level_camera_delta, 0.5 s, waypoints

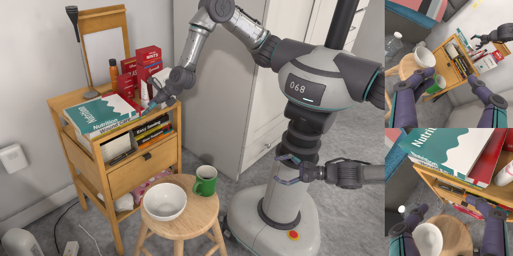R -135 486 782, -66 73 16, 27 4 96, 56, tips 0 -32 96, 8 26 97, -8 46 98. L 246 531 551, -94 18 29, 8 -71 70, 41, tips 0 30 97, 8 -23 97, -8 -23 97. Camera 1270, 1 58 81, 100 -2 0

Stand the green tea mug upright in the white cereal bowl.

R555513489493459491492t500501500i500501500m500484499 L459501500525486487499t500497499i500497500m500497500
